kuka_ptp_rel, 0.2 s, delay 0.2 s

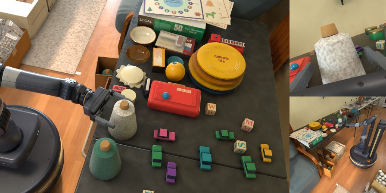R joints -12 8 97 -121 34 -56, 607 8 827, 96 -28 6, -28 -96 0, 110. Torso joints 13. Camera 700 -537 1683, -2 60 -80, 98 18 11

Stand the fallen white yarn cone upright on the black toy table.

PTP_REL {A1 -3.30, A2 -5.05, A3 1.45, A4 6.91, A5 1.57, A6 -7.73}
